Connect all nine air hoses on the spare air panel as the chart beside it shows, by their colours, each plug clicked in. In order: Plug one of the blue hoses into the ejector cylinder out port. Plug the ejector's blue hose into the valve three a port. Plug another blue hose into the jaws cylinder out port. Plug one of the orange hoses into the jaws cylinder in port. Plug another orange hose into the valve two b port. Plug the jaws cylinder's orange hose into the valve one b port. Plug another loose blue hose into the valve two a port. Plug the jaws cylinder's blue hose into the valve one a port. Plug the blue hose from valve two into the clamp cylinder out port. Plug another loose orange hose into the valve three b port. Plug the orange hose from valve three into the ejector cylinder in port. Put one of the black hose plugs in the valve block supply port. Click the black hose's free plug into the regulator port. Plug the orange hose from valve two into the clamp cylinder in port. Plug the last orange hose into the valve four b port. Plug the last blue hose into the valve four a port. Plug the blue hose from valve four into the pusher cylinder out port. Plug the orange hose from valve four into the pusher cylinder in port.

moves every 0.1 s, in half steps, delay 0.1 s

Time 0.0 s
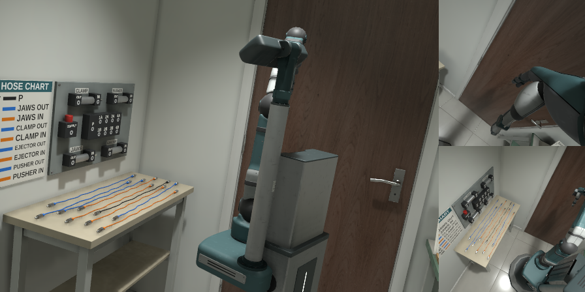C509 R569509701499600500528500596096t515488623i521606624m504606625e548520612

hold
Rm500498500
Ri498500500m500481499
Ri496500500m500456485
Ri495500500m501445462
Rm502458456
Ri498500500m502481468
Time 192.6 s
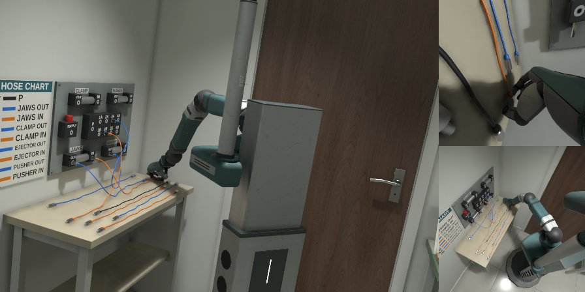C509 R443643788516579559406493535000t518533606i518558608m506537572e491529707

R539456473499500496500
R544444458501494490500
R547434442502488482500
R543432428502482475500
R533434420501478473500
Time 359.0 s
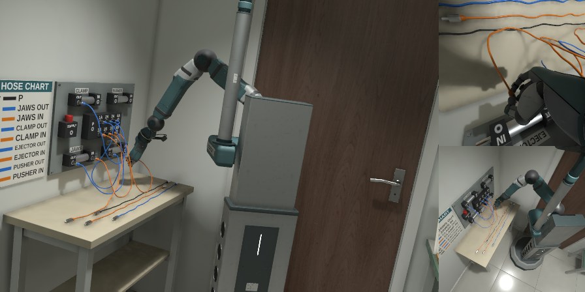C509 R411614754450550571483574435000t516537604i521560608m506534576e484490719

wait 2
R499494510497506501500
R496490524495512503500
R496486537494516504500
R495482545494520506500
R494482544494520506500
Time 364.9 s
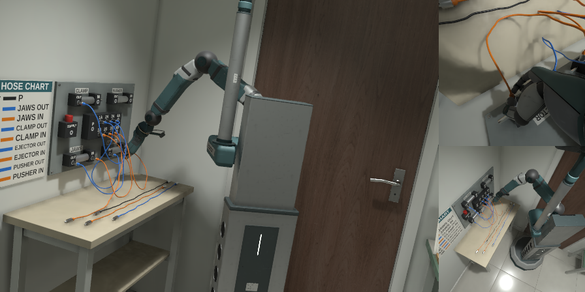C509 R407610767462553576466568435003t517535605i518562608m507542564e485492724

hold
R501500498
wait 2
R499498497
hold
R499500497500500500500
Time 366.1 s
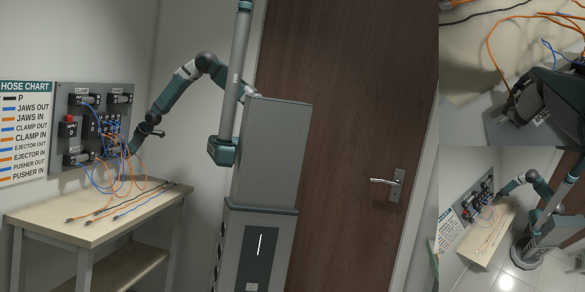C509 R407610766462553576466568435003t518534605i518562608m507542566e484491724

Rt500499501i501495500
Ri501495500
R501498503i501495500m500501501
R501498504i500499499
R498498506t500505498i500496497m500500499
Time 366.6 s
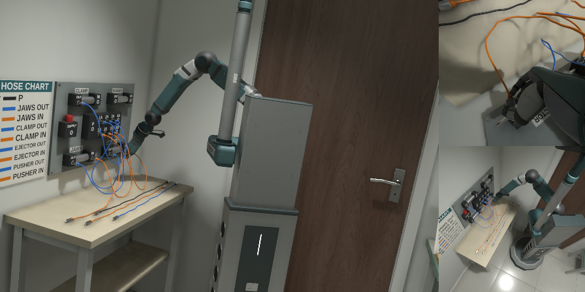C509 R407610766462553576466568435003t518532607i519556609m506543574e484491724

R496498505t501509496i501493495m500500497
R496498505t501511495i502491494
R496498505m500500497
R496498505m500500497
Rm500500497
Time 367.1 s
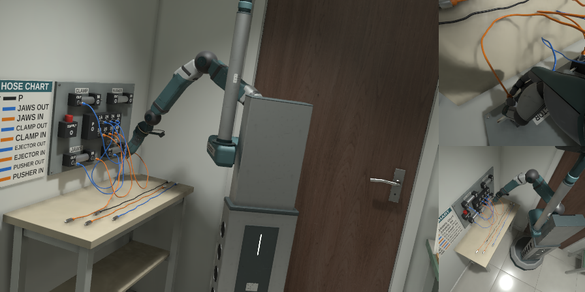C509 R407610767462553576466568435002t518533607i520557608m506543571e484492724

Rm500500497
hold
Rm500500497
hold
R495500503m501500497
R492500504
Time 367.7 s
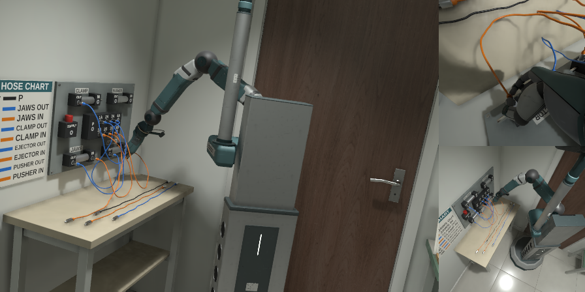C509 R407609767462553576466568435002t518533607i520557608m506544566e484492724

Rm500501498
hold
hold
hold
R489496503t501515491i502487492
R485492501t501518489i502484491
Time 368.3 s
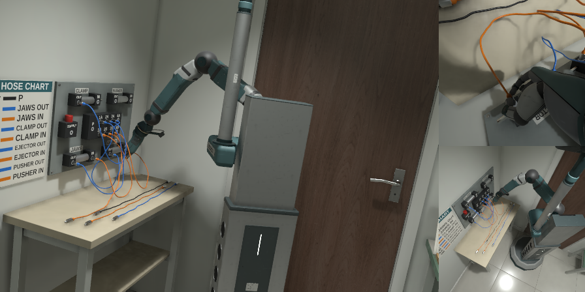C509 R406610767462553576466568435003t519533607i520557607m506544563e484492724

R482492504
R483494507
R482496509m500501499
R482498509
R487498506
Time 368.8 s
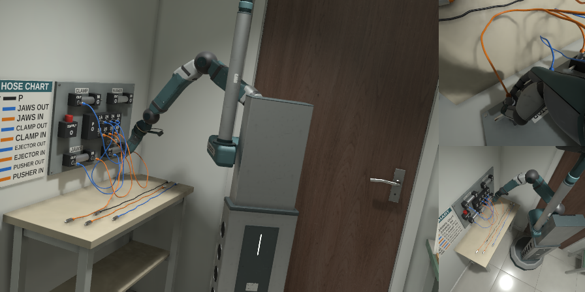C509 R405609767462554576466568435003t521533607i519557607m506545563e484493724

R494500504
hold
Ri503484490
hold
hold
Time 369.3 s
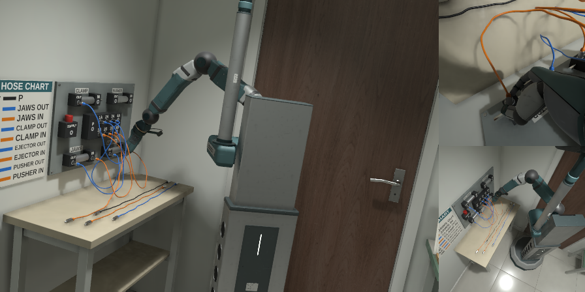C509 R404609767462553576466568435003t521533607i519557608m506545562e484493724

hold
hold
R499500502
R500500500t499516491i502485491
R501500498500500500500t499514492i502487492
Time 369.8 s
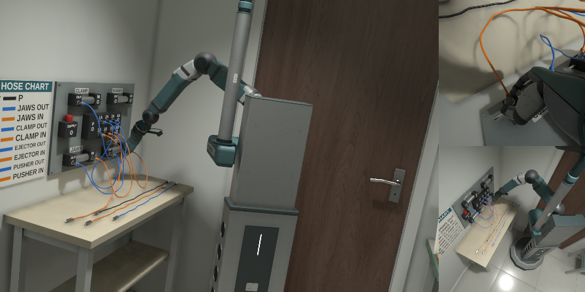C509 R404609767462553576466568435003t521533607i519557608m506545562e484492724

Rt499513492i502488492
Rt499512493i501489493
hold
Rt500509495i502492495
Rt500503499i501497499
Rt500499500i500501500
Rt500496501i499503500
Rt500494501i499506500
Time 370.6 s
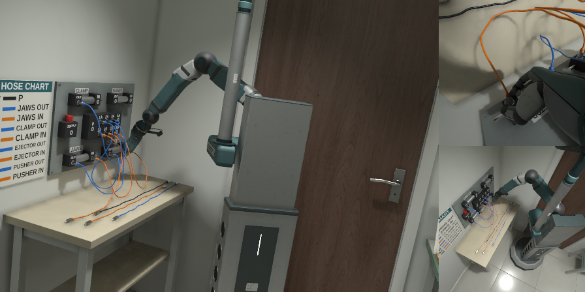C509 R404609767462553576466568435005t520532607i519557608m506545562e484492724

Rt498492501i498509500m500499505
R502500501t498498499i499506500m500498507
Rm500499508
Rt499503499m500499507
Rt499502499
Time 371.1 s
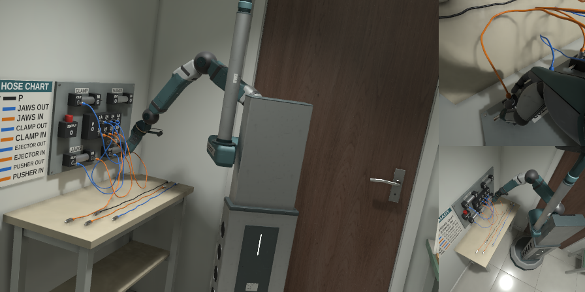C509 R404609767462553576466568435012t518527607i517565608m506544571e484492724

Rm500500502
R505494491m500500501
R513486481500498500500
R526482473m500500501
R539482471
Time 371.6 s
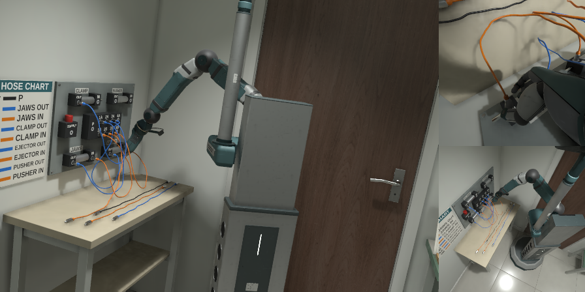C509 R407606763461553575466568435011t518529606i517565608m506543574e486488722

R562484472496506501500
R584486477491514501500
R596488486489522501500
R599488493487526500500
R601490500485530501500
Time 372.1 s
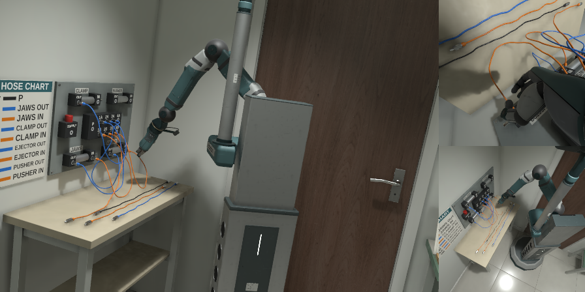C509 R430603758471559576456562435011t518529606i517565608m506543574e496476719

R599492506485532501500
R597494512487532502500
R596496515487534502500
R593498519487534500500
R589502519489534501500
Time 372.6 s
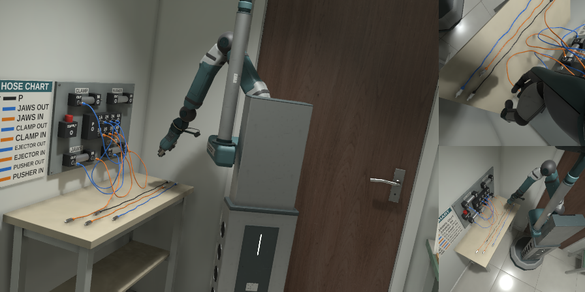C509 R457602760494568573436553445011t518529606i517565608m506543574e507468721

R584506520489534503500
R582508521491534503500
R575514521491532501500
R565522520491530501500
R549530517496522501500
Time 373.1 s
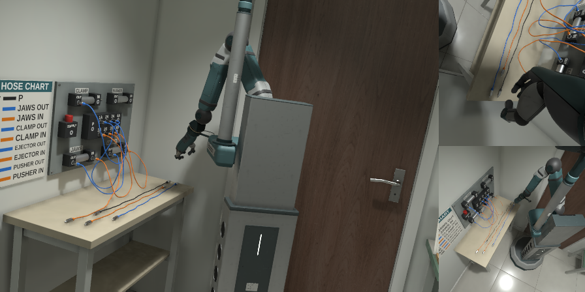C509 R478605764514574565420547463011t518529606i517565608m506543574e513467726

R532532513498512499500
R516520508
hold
hold
hold
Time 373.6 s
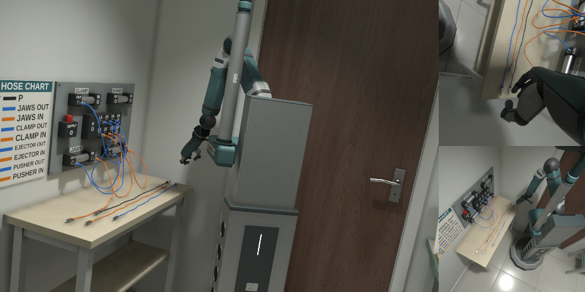C509 R482610765517575564418547467011t518529606i517565608m506543574e512470730

B499500501
B492500510
B480500525
R500498494 B467499541
B457498555
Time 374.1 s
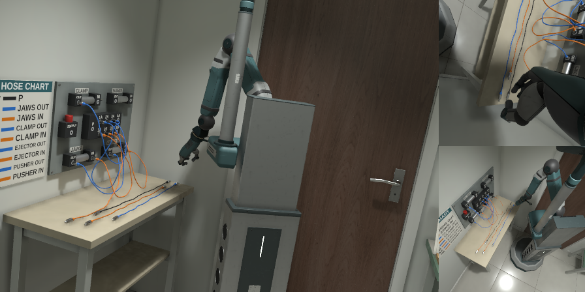C509 R478610753513575565421547461011t518529606i517565608m506543574e510470719

R501498496 B450497563
B447497565
B449497562
B455498555
B465498542
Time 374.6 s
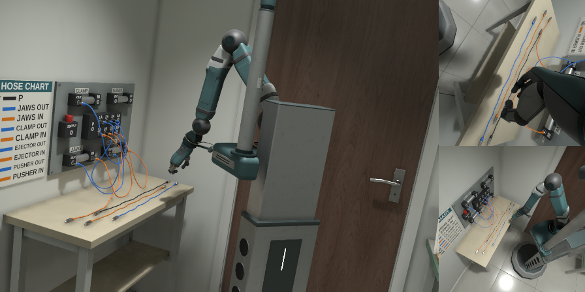C509 R472609710498575566431547445011t518529606i517565608m506543574e510470688

B478499527
B492500511
R498502506 B502500508
B509500519
B514500535
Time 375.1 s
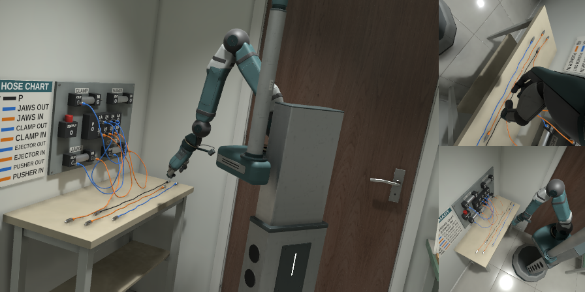C509 R470610697492575566436547439011t518529606i517565608m506543574e510470674

R499500497 B519500548
B523501558
R498500499 B526501567
B528501572
R501500498 B529502575
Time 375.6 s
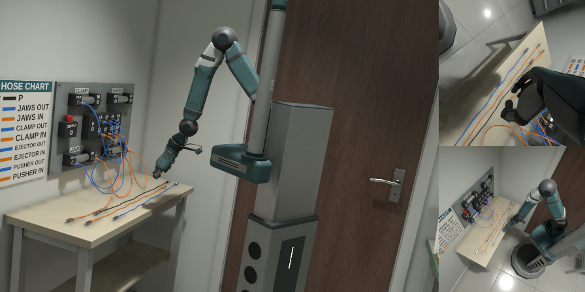C509 R452610683478575562452547426011t518529606i517565608m506543574e497470671

B529502574
B528502570
B526501564
B522501556
B518501546
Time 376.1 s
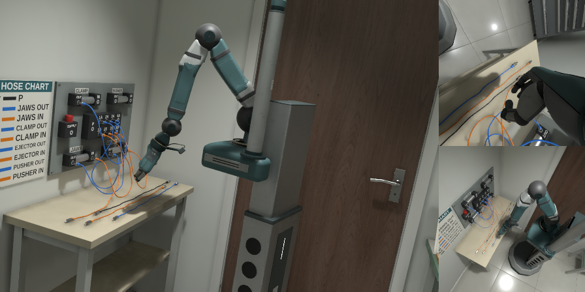C509 R437610665463575555472547416011t518529606i517565608m506543574e483470663

B513500533
B508500518
R501500503
hold
hold
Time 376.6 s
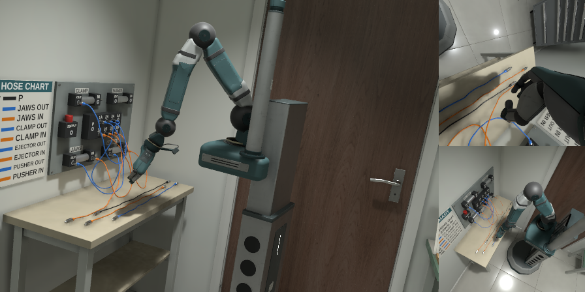C509 R434610659459575552477547415011t518529606i517565608m506543574e480470661

hold
hold
R499502521500506500500 B500500500
R497504546500514500500
R499506567497522501500
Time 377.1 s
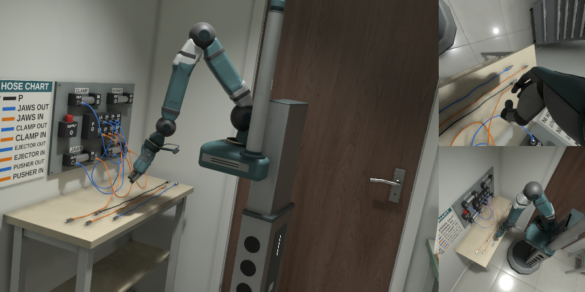C509 R434610664462575554473547416011t518529606i517565608m506543574e479470663

R502508583496530505500
R504508588496534507500
R506506589495536509500
R510506590495536509500
R514508589495536509500
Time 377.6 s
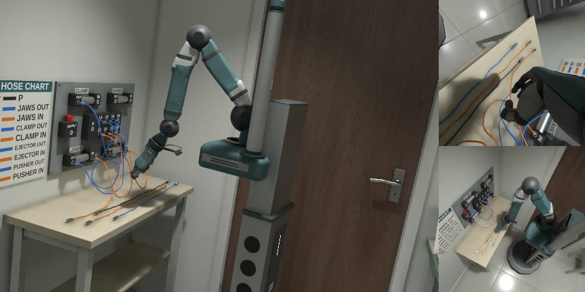C509 R436612687476576560445541427011t518529606i517565608m506543574e476472676

R517510588496536511500
R521510587496536511500
R524508586496536511500
R526508585496536511500
R530510586496536511500
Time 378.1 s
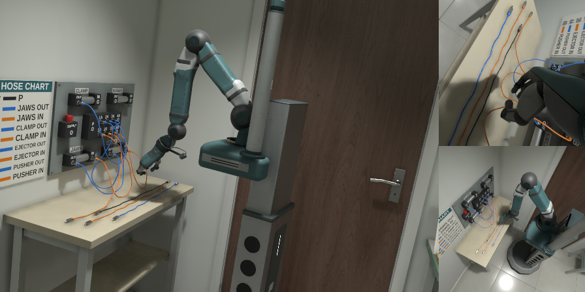C509 R442615709489577563420531449011t518529606i517565608m506543574e475476691

R535512585498536512500
R537510584498536512500
R540510583498536512500
R540512581500536513500
R544514582499536515500
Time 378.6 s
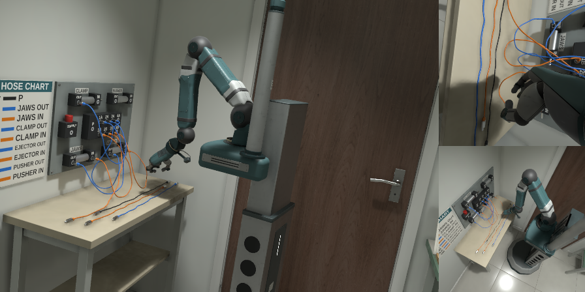C509 R451618728501578562405521476011t518529606i517565608m506543574e477480703

R546514583499536515500
R546514583500536513500
R546518583500536513500
R543520586501536515500
R533524596503534516500
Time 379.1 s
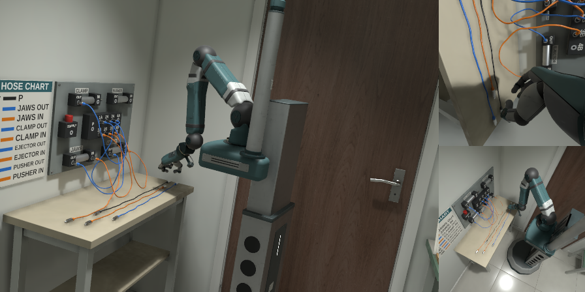C509 R464623752513580559401506513011t518529606i517565608m506543574e484489723

R517528599503530516500
R482530585503520516500
R449526565502508513500
R440520541502500507500
R449512519501494503500
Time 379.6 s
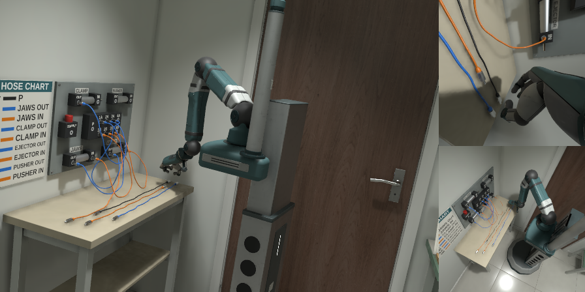C509 R459630772512581558404494528011t518529606i517565608m506543574e485498732

R471504505
hold
R496500499
hold
hold
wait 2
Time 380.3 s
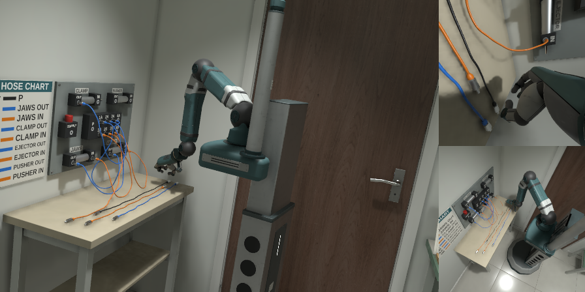C509 R453631773510581558404494526011t518529606i517565608m506543574e482500731

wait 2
R503516505500502500500
R505532510
R506544513499504502500
R506548515
R506540515502502501500
